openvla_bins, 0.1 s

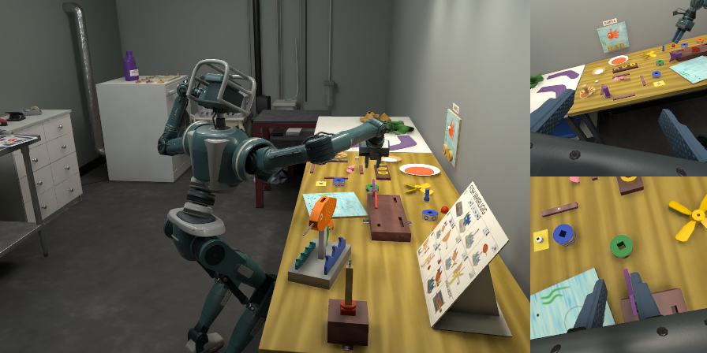R 427 -47 1855, 11 63 77, 99 3 -16, 32. L -191 -361 2244, 96 28 -6, -24 69 -68, 110. Base. Camera 709, -3 -95 -32

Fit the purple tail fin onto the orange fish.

128 138 132 129 127 127 74 128 128 128 128 128 128 255 128 128 128
